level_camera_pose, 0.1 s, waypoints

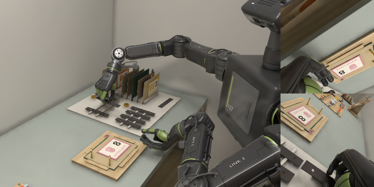R -107 610 1179, 0 100 0, -47 0 -88, 8, tips 18 30 107, 18 62 109, 6 44 65, -9 41 57, -21 40 52. L 55 589 902, -91 0 42, -5 -99 -11, 14, tips 15 -32 125, 24 -62 126, 6 -61 125, -10 -40 66, -22 -39 59. Base. Camera 1528, 3 42 90, 100 -7 0
R473653545500600500453500412008t500500500i500500500m500500500r500500500l500500500 L514647476409500542495401489014t500500500i500500500m500500500r500500500l500500500 B500500500

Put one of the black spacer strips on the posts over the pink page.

R475651530501600499452500412000t500505497i501492497m500501499l500500499 L514647476409500542494401489015i500501500
